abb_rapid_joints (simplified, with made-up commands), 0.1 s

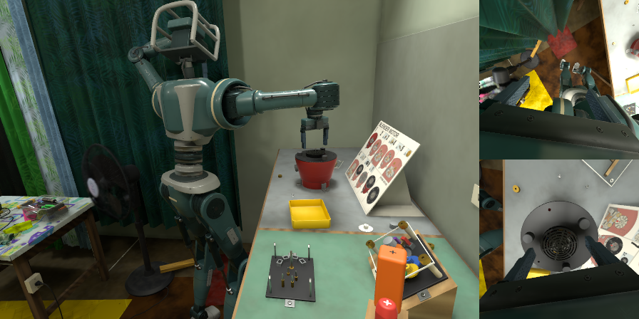R joints 96 62 -101 105 -89 83 -20, 445 -305 194, 1 1 -100, 89 -46 0, 97. L joints 6 131 41 114 -31 104 -133, 246 251 523, 0 0 -100, 0 -100 0, 110. Torso joints 469. Base. Camera -626 -987 541, 63 71 -30, 73 -68 -8
T_ROB_R: MoveAbsJ [95.6,62.1,-101.2,105.2,-89.1,82.7,-20.2], v10, fine, tool0;
T_ROB_R: g_MoveTo 96.8;
T_ROB_L: MoveAbsJ [5.9,131.4,41.1,114.2,-30.7,104.4,-133.4], v10, fine, tool0;
T_ROB_L: g_MoveTo 110.0;
Set_torso [469.2];
Set_base [0.0,0.0,0.0];

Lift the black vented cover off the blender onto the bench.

T_ROB_R: MoveAbsJ [97.2,63.4,-104.1,106.0,-88.9,81.5,-22.1], v150, fine, tool0;
T_ROB_L: MoveAbsJ [6.0,131.5,41.2,114.0,-30.6,104.6,-133.4], v10, fine, tool0;
Set_torso [468.1];
